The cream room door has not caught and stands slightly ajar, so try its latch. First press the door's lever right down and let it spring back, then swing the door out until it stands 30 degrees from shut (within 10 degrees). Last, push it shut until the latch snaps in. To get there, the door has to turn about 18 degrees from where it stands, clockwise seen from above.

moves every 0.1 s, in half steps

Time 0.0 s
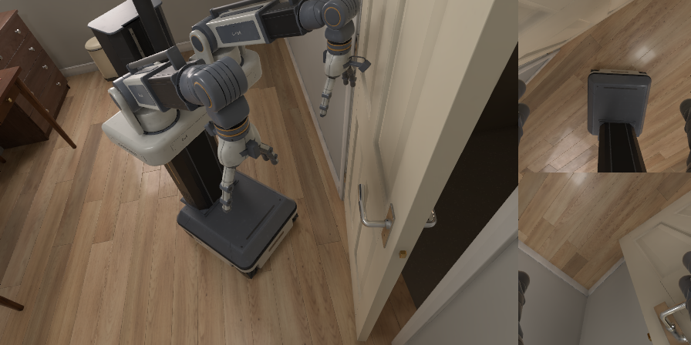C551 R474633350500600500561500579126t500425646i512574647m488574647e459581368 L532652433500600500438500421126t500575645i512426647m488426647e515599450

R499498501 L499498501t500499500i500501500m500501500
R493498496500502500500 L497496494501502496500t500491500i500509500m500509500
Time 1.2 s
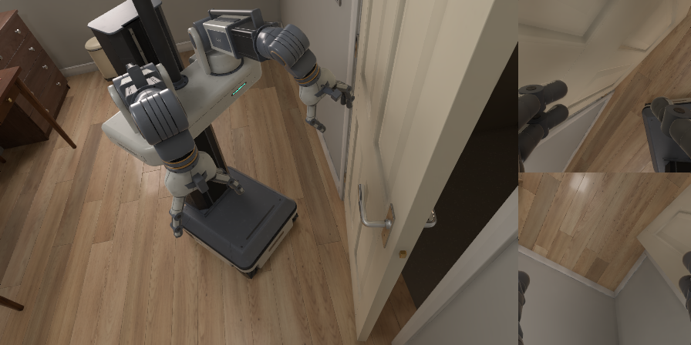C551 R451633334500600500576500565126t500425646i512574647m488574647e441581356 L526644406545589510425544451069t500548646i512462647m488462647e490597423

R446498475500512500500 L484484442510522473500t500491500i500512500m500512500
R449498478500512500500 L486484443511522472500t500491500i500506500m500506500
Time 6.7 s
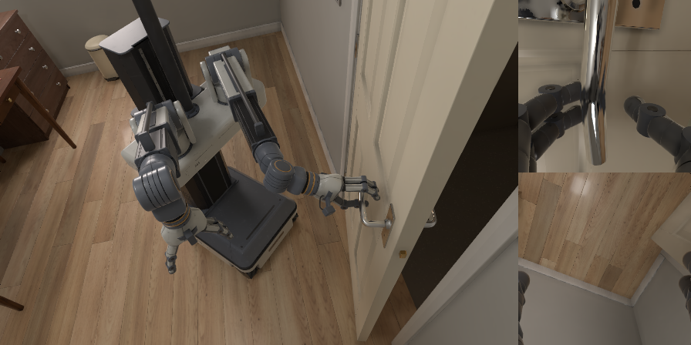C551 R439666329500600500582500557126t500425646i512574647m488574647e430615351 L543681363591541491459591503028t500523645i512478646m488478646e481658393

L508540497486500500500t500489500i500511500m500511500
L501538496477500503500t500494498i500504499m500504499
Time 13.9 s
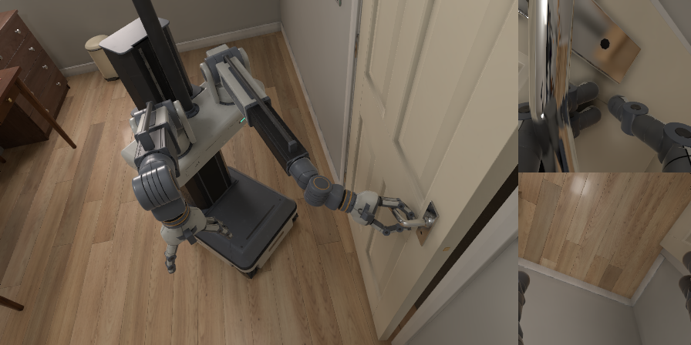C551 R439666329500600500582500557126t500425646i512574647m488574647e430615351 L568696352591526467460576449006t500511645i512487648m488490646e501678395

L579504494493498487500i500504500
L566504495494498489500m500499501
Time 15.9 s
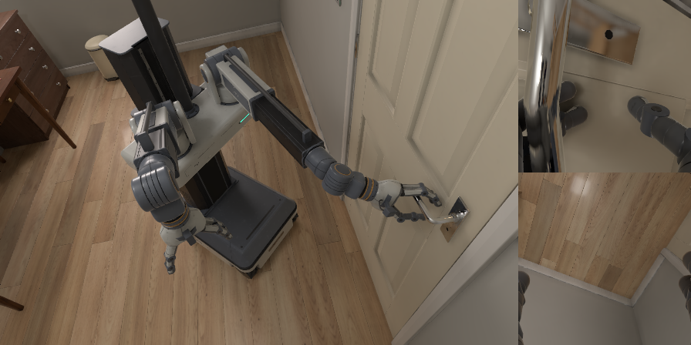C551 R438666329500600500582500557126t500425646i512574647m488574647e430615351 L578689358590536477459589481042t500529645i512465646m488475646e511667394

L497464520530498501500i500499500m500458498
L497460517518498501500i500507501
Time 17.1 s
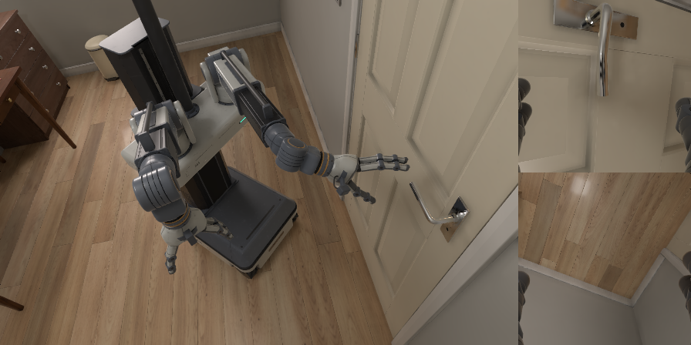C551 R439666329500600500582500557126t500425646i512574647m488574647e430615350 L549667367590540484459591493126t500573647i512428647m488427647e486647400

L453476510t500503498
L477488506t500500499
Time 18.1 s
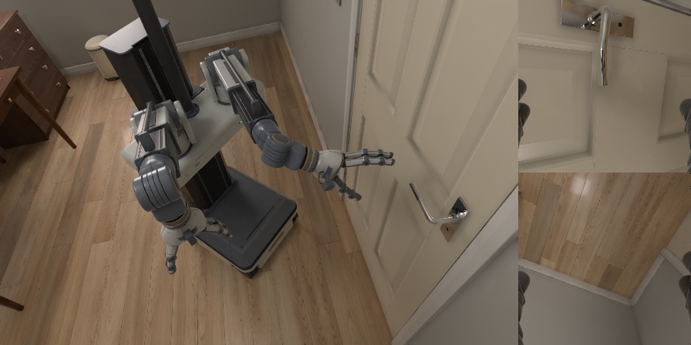C551 R439666329500600500582500557126t500425646i512574647m488574647e430615351 L543665368590540484459591493126t500575645i512426647m488426647e480645401

L499496501
hold
hold
hold
hold
hold
L500498503
done
